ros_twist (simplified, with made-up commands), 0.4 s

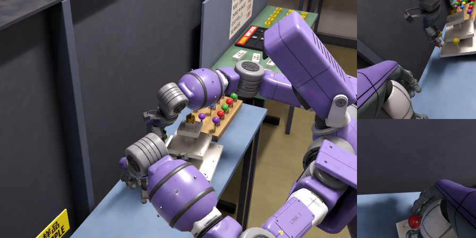R 589 88 123, -15 16 -98, 78 -59 -22, 31, tips 14 24 124, 24 70 126, 6 70 126, -10 41 63. L 489 360 216, 0 0 -100, -77 64 0, 42, tips 15 -18 124, 24 -75 126, 6 -75 126, -10 -41 66. Camera 50 1063 980, 36 -75 -55, -90 -44 2

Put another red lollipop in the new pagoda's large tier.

right_twist: {linear: {x: -0.003, y: -0.032, z: 0.092}, angular: {x: 0.01, y: -0.02, z: 0.09}}
right_gripper: {position: 0.031}
right_thumb: {thumb_x: 0.000, thumb_y: 0.000, thumb_z: 0.000}
right_index: {index_x: 0.000, index_y: 0.000, index_z: 0.000}
right_middle: {middle_x: 0.000, middle_y: 0.000, middle_z: 0.000}
right_ring: {ring_x: 0.000, ring_y: -0.002, ring_z: 0.004}
left_twist: {linear: {x: 0.000, y: 0.000, z: 0.000}, angular: {x: 0.00, y: 0.00, z: 0.00}}
left_gripper: {position: 0.042}
left_thumb: {thumb_x: 0.000, thumb_y: 0.000, thumb_z: 0.000}
left_index: {index_x: 0.000, index_y: 0.000, index_z: 0.000}
left_middle: {middle_x: 0.000, middle_y: 0.000, middle_z: 0.000}
left_ring: {ring_x: 0.000, ring_y: 0.000, ring_z: 0.000}
